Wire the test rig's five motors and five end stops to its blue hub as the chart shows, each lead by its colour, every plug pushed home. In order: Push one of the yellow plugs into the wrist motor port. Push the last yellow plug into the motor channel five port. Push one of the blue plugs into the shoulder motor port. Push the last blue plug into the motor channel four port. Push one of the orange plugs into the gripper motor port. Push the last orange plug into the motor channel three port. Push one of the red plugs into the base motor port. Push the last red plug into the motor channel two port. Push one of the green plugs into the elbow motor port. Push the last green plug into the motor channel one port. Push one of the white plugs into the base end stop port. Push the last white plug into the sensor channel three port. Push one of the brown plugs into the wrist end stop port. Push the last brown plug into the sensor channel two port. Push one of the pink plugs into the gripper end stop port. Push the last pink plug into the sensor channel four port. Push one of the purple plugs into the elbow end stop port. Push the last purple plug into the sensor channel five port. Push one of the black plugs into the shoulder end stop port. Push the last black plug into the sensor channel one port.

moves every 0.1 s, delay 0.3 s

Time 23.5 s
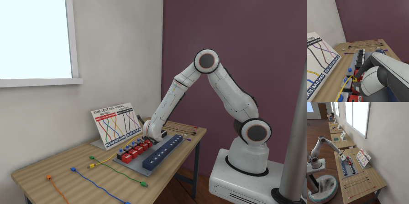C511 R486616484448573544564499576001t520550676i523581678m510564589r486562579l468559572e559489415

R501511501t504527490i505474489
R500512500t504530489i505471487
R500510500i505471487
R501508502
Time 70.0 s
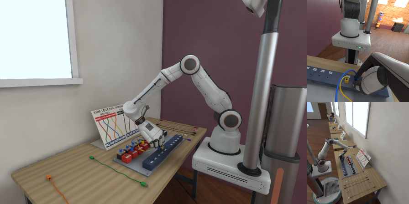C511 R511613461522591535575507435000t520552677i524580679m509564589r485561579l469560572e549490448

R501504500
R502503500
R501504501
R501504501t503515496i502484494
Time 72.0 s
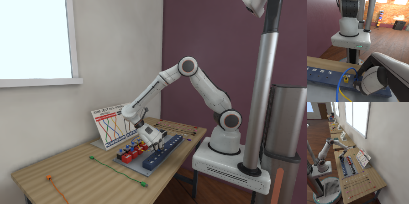C511 R511616461524589539575508435000t518553676i524580679m509564589r485561579l469560572e546492447

R502506500t505522493i504477491m500500499r500501499l500500499
Rt504517495i503482494
Rt505520493i504479492
Rt505524492i505476491l501500501
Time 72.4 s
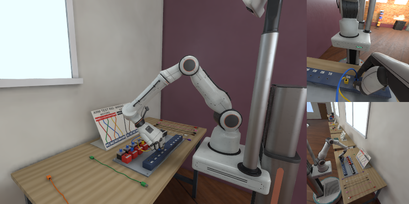C511 R512615461524589540575509435000t519553676i523580679m509564589r485561579l469560572e547491447

Rt505526491i505473489m500500501
Rt504529489i504470487
Rt503532487i501467485
hold
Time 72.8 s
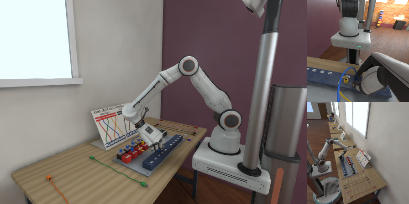C511 R512616460524589540575509435000t520552677i526580679m509565588r485562579l468560572e546492447

R502498500
R502494500
R501494500
R499495499
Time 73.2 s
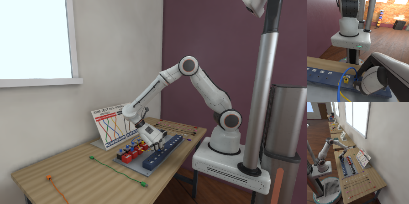C511 R512616461524589540575509435000t519553676i524579679m509565589r485562579l468560572e546491447

R499501499t507531488i505468485
R500506500t507523492i503475490m500500499l501500500
R501506500t507520494i503479492
R500506500t507524492i504476491
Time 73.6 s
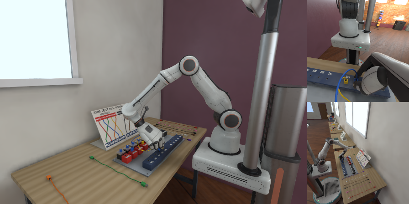C511 R511614460524589539575508435000t517553676i524580679m509565589r485562579l468560572e547491447

Rt505528490i503473488
Rt505531489i504470487m500499501
R501506500t506533487i506468486
hold
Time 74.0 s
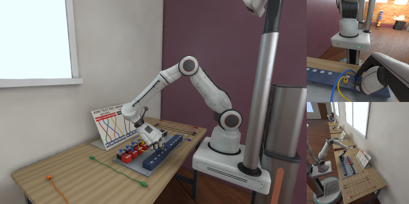C511 R511615460524589540576508435000t519552677i523579679m509565588r485562579l469560572e546492447

hold
R501499501
R501493501
R503493503
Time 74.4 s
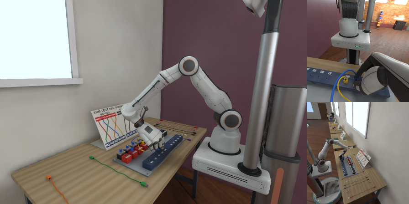C511 R511615460524589540576508435000t519552677i524579679m509564589r485562579l469560572e546492447

R503496503t507525491i503474489m500501499
R502502502t506518495i502481493m500501498r500500499l500500499
R501505501t507515496i503484495m500501499
Ri503484494l501500500
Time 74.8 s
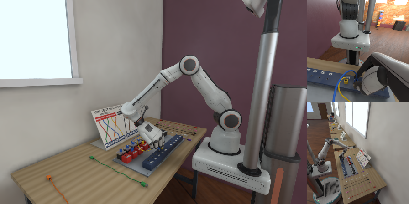C511 R511613461524589539576508435000t517553676i523579679m509564589r485562579l469560572e547491447

Rt505516495m500499501
hold
hold
hold
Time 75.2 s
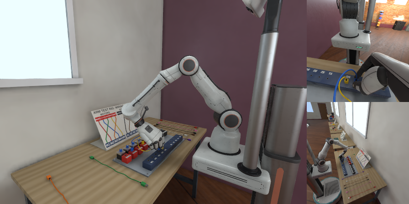C511 R511614461524589539575508435000t519551677i523579679m510565588r486562578l468560571e547491447

hold
R502500501
hold
hold
R501500500
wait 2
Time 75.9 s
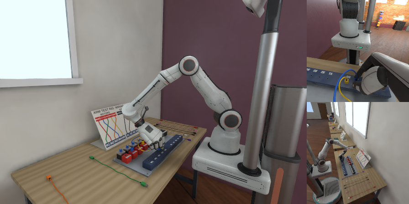C511 R512614461524589539576508435000t519551677i523580679m510564589r486562578l469560571e547491447

R501500501
R501502501
R501504500
R501505500
R501505501t504520494i503481493r500500501l500499501
R502506501t504523493i503478492
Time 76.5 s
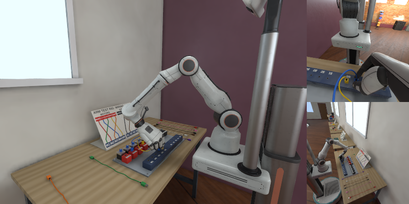C511 R512615461524589539575508435000t519552677i523580679m510564589r486562578l469560571e546491447

R502506501t505526491i504475490
R501507501t505529489i505472488
R501509501t506532488i506470487
R502509501t506533487i506468486
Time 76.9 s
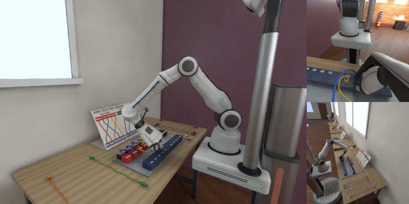C511 R512616461524589540576508435000t519552677i523579679m510564589r486561579l468559572e546492447

R502508500
R502510501
R502511501
hold
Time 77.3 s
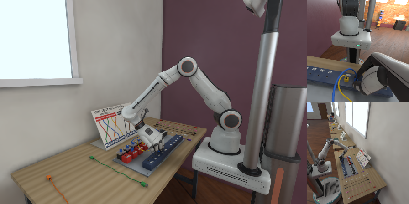C511 R512618461524589540576508435000t519552677i523579678m510564589r486562580l468559572e545493447

hold
R502505501t503517495i503484494
R502501501t499500500i500499500
R502498501t500499500i500501500
R502495501t500499500i499501500
R501495501t501499499i500502499
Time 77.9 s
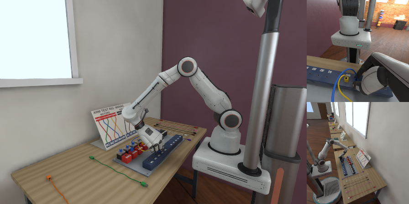C511 R512618461524589540576508435000t519551677i523579678m510564589r486562580l468559572e545493447

R501493500t501499499i500502499
R499484496t502494499i499508499m500498506r500497504l501498504
R496472491t502495500m500499506r500498504
R493463488499501501500t501498500i499505500m499499511r500497509l501498508
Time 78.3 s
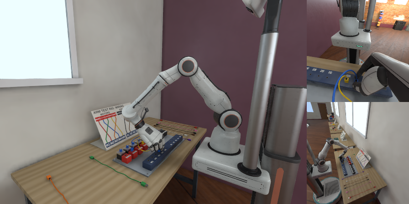C511 R512617461524589539576508435002t519548677i523581679m510564589r486562580l468559572e546492447

R491460487497502502500t501501500m499500506r500499506l501500505
R487462489492506506500m499501505l501499503
R482468491486511510500i500499500m500500503r500500503l500500502
R476477493477518516500m500500503r500500503l500500502
